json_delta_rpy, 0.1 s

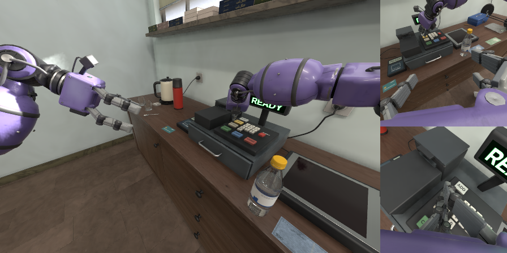R 782 -330 220, 60 -29 -75, -43 -90 0, 0. L 573 100 341, 9 -84 -53, -98 -17 11, 128. Camera 197 -12 500, 86 -12 -50, -13 -99 0

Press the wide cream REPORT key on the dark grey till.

{"right": {"position": {"x": -0.7, "y": -0.2, "z": -2.9}}}
